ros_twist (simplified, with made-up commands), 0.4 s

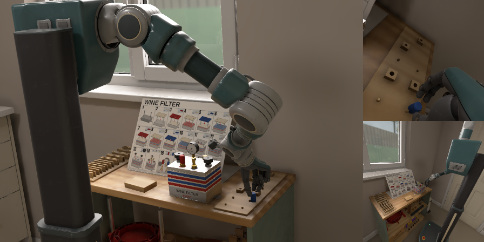R 410 -345 49, 0 0 -100, 94 -34 0, 24, tips 14 27 125, 24 66 126, 7 66 125, -10 40 66, -21 39 60. Base. Camera -971 -699 701, 89 38 -27, 37 -93 -7

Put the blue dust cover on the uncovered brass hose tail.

twist: {linear: {x: 0.000, y: 0.002, z: -0.030}, angular: {x: 0.00, y: 0.00, z: 0.00}}
gripper: {position: 0.024}
thumb: {thumb_x: 0.000, thumb_y: 0.000, thumb_z: 0.000}
index: {index_x: 0.000, index_y: 0.000, index_z: 0.000}
middle: {middle_x: 0.000, middle_y: 0.000, middle_z: 0.000}
ring: {ring_x: 0.000, ring_y: 0.000, ring_z: 0.000}
little: {little_x: 0.000, little_y: 0.000, little_z: 0.000}
cmd_vel: {linear: {x: 0.000, y: 0.000}, angular: {z: 0.000}}
